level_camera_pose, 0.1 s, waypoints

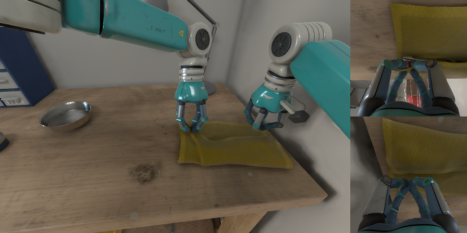R 232 262 317, 2 100 7, -74 -4 67, 5, tips 0 -11 118, 7 0 117, 0 8 118, -7 0 117. L 42 261 308, 1 95 -32, 67 23 71, 16, tips 0 15 121, 13 0 121, 0 -14 121, -14 0 120. Base. Camera 318, 0 59 81, 100 0 0
R558566329502600507426496567005t500500500i500500500m500500500r500500500 L511565327501595468567523571016t500500500i500500500m500500500r500500500 B500500500

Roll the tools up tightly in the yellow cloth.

R558564335499600508426494567037t500484505i520500506m500519505r480500506 L510563334501598482567513573038t500511502i514500503m500487503r487500503 B500500499
